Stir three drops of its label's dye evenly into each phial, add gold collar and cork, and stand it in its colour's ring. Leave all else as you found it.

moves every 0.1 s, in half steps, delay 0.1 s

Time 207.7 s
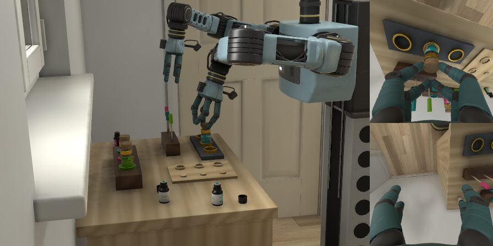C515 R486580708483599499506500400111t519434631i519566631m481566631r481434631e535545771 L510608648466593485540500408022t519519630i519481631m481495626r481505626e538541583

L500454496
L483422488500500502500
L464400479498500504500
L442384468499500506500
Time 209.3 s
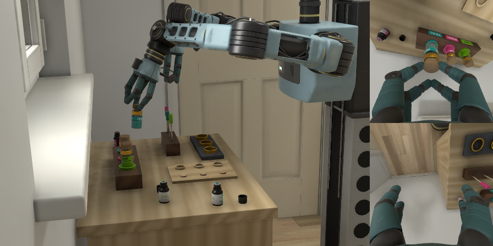C515 R486580708483599499506500400111t519434631i519566631m481566631r481434631e535545771 L456589621454586479540500408022t519519630i519481631m481495626r481505626e539539581

L462562478499502506500
L479536486
hold
hold
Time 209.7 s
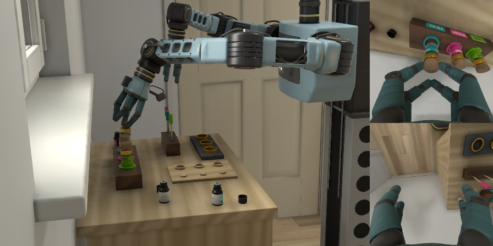C515 R486580708483599499506500400111t519434631i519566631m481566631r481434631e535545771 L451597618452585479540500408022t519519630i519481631m481495626r481505626e538544582

hold
hold
hold
hold
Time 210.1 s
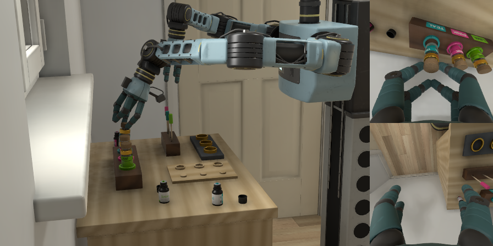C515 R486580708483599499506500400111t519434631i519566631m481566631r481434631e535545771 L451597618451585479540500408022t519519630i519481631m481495626r481505626e538544582

L504498502
hold
hold
hold
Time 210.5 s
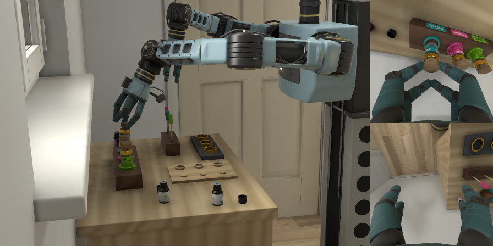C515 R486580708483599499506500400111t519434631i519566631m481566631r481434631e535545771 L451597618451585479540500408022t519519630i519481631m481495626r481505626e538544582

L504508498
L504516498502500502500
L506518497
L508514499502500500500
